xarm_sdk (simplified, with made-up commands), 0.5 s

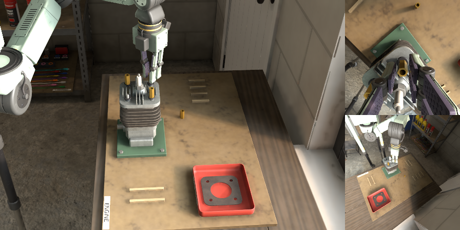R 626 73 238, 0 0 -100, 78 -63 0, 19. Base. Camera 593 -1036 1005, 7 76 -64, 100 -7 2
arm.set_servo_cartesian([625.6, 72.8, 238.0, -179.9, 0.2, 51.0])
arm.set_gripper_position(137)
base.move(0.0, 0.0, 0.0)

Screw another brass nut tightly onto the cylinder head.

arm.set_servo_cartesian([625.7, 72.7, 237.5, -179.7, 0.3, 86.2])
